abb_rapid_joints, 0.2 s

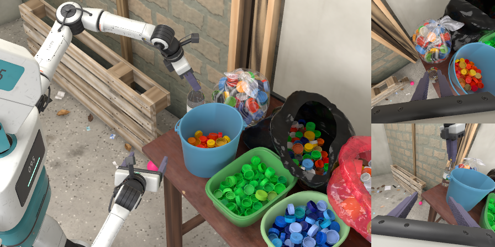R joints 46 4 -57 95 -113 54 -23, 410 241 147, 3 90 -43, 100 -4 0, 96. L joints -29 111 28 91 -88 68 43, 515 542 203, 36 20 -91, 48 -88 0, 26. Torso joints 278. Camera 712 -968 1654, -10 67 -74, 99 15 0
T_ROB_R: MoveAbsJ [46.0,3.7,-56.9,95.2,-113.1,53.7,-23.4], vmax, fine, tool0;
T_ROB_R: g_MoveTo 96.3;
T_ROB_L: MoveAbsJ [-29.1,111.1,27.8,90.9,-88.1,68.4,42.9], vmax, fine, tool0;
T_ROB_L: g_MoveTo 26.0;
Set_torso [277.9];

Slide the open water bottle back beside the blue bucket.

T_ROB_R: MoveAbsJ [46.0,3.6,-56.8,95.1,-113.0,53.7,-23.4], vmax, fine, tool0;
T_ROB_L: MoveAbsJ [-29.6,111.3,27.9,90.3,-87.4,68.3,42.5], vmax, fine, tool0;
T_ROB_L: g_MoveTo 52.0;
